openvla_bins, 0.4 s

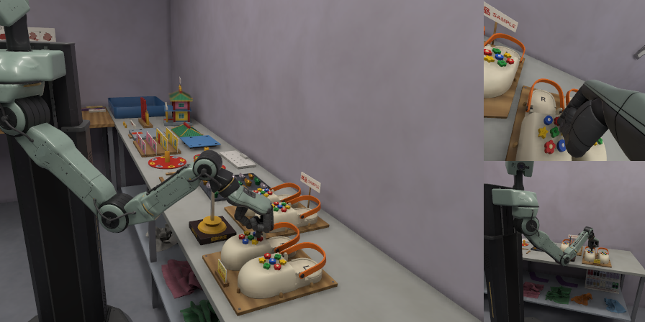R 48 217 1107, 8 94 32, 99 -5 -11, 0, tips 27 52 97, 23 56 148, 8 52 90, -14 49 80. Base. Camera 667, 4 -94 -33

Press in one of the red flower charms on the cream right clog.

123 98 132 129 128 128 0 128 128 128 127 129 129 128 128 128 128 128 128 128 128 128
